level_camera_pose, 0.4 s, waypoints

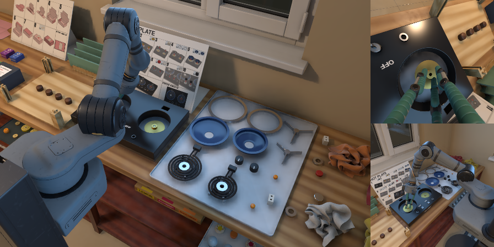R -311 925 1052, -48 87 13, -84 -50 22, 27. Base. Camera 982, 0 70 71, 100 -1 0
R422731513452587513416450522027 B500500500

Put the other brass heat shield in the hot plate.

R424732514452587513416450522020
